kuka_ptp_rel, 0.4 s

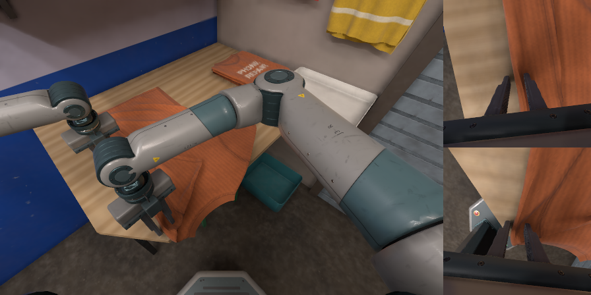R joints 84 -12 -97 110 -90 89 75, 307 157 820, -9 -10 -99, 73 -68 0, 30. L joints 80 64 -89 119 72 -88 -76, 533 386 821, 12 13 -99, 74 -68 0, 30. Torso joints 634. Base. Head 0 50. Camera 132 3 1354, 64 0 -77, 0 -100 0

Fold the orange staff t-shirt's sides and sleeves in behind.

R: PTP_REL {A1 -0.13, A2 -0.72, A3 0.09, A4 0.14, A5 -0.25, A6 -0.23, A7 0.82}
R: GRIP(27.5)
L: PTP_REL {A1 -0.14, A2 0.73, A3 0.07, A4 0.39, A5 0.06, A6 0.26, A7 -0.26}
L: GRIP(27.2)
